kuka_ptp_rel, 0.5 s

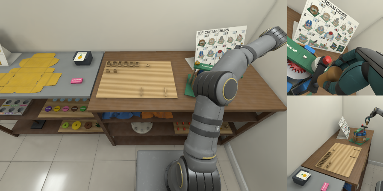R joints 2 43 -64 66 58 60 -32, 537 -320 1131, 2 2 -100, 87 -49 1, 18, tips 13 24 104, 20 55 105, 6 54 104. Torso joints 578. Base. Head 0 52. Camera 15 158 1543, 61 0 -79, 0 -100 0

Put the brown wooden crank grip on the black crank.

PTP_REL {A1 -0.85, A2 -1.30, A3 0.70, A4 3.72, A5 1.30, A6 -2.96, A7 -2.44}
GRIP(2.9)
